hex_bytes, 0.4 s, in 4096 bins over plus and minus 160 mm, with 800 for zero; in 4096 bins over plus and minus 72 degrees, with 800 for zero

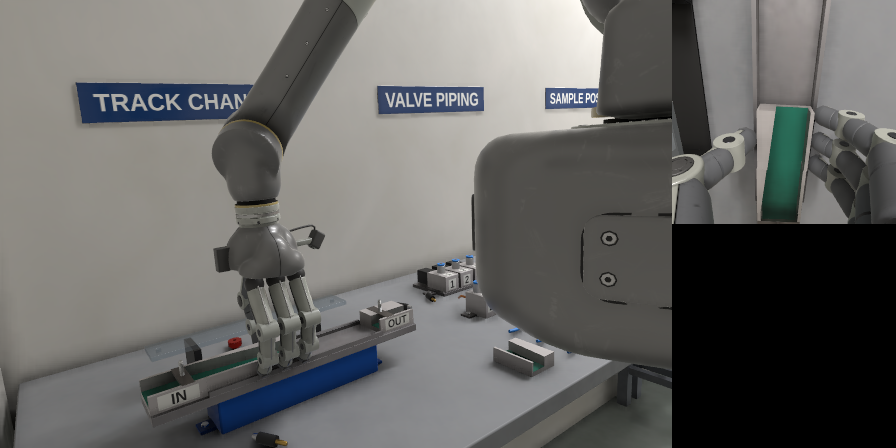R -112 272 613, 1 100 0, 55 0 -84, 57, tips 0 -41 176, 30 39 178, 0 39 178, -30 39 178. Base. Camera 361, -1 17 99, 100 7 0

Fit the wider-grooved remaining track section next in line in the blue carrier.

81580F7A97FF80080E9258007ED7FF800816800800817800800817800800800800
